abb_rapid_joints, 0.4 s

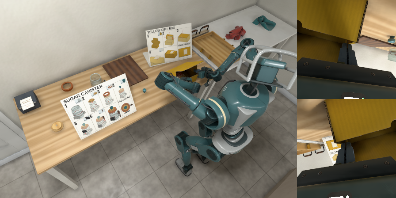R joints 101 30 -124 132 19 -85 123, 466 -101 109, 86 2 -51, 1 100 6, 2. L joints 104 26 -127 132 -157 87 -51, 460 104 111, 86 3 -51, -6 100 -5, 2. Torso joints 343. Base. Camera -166 822 1159, 45 -35 -82, -53 -85 7
T_ROB_R: MoveAbsJ [100.5,29.6,-124.0,131.7,19.4,-84.9,122.7], vmax, fine, tool0;
T_ROB_R: g_MoveTo 2.2;
T_ROB_L: MoveAbsJ [104.3,25.5,-127.2,132.3,-157.0,87.4,-51.5], vmax, fine, tool0;
T_ROB_L: g_MoveTo 2.1;
Set_torso [343.1];
Set_base [0.0,0.0,0.0];

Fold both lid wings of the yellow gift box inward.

T_ROB_R: MoveAbsJ [100.8,30.4,-124.1,132.1,19.0,-83.6,122.3], vmax, fine, tool0;
T_ROB_R: g_MoveTo 26.2;
T_ROB_L: MoveAbsJ [104.3,25.8,-127.3,132.3,-157.3,86.7,-51.7], vmax, fine, tool0;
T_ROB_L: g_MoveTo 26.1;
